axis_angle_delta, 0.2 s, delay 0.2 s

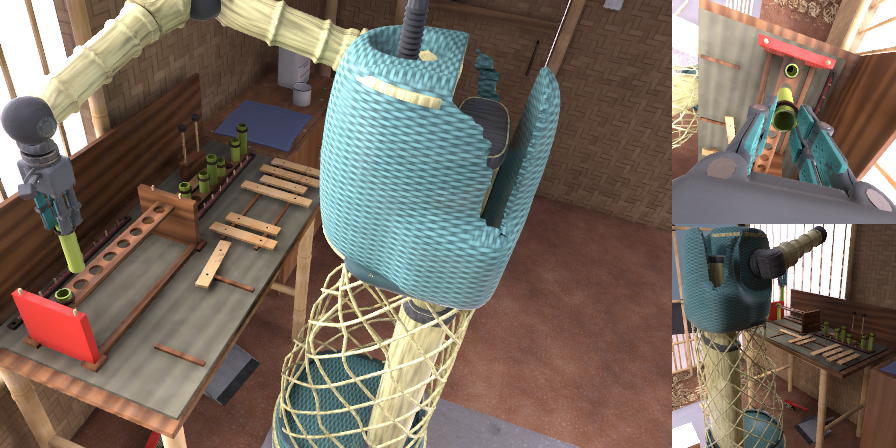R 657 354 349, -1 -1 -100, 100 -5 -1, 29. Base. Camera -59 1007 1084, 16 -75 -64, -95 -28 10

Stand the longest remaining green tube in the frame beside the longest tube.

position: 0.1 0.4 -1.8; rotation: 0.82 -0.57 -0.10 0.4; gripper: 2.3
